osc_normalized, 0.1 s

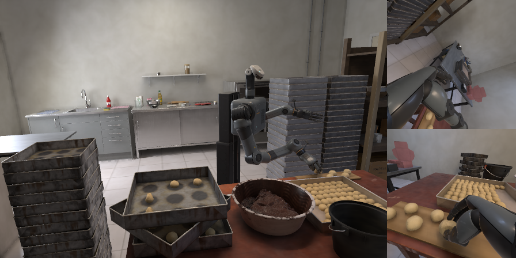R 503 78 62, 44 30 -85, 63 -77 6, 23, tips 17 27 124, 25 65 124, 6 66 124, -13 41 60. L 435 353 386, 87 -50 2, -47 -80 37, 96, tips 17 13 122, 29 -106 123, 6 -107 125, -18 -107 121. Base. Camera 658 -1586 722, -56 80 -23, 83 56 -4

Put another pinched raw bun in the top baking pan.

[0.000, -0.001, 0.014, 0.000, 0.000, 0.000, 0.58, 0.000, 0.000, 0.000, 0.000, 0.000, 0.000, 0.000, 0.000, 0.000, 0.000, 0.005, 0.008, 0.000, 0.000, 0.000, 0.000, 0.000, 0.000, -1.00, 0.000, 0.000, 0.000, 0.000, 0.000, 0.000, 0.000, 0.000, 0.000, 0.000, 0.000, 0.000, 0.000, 0.000, 0.000]
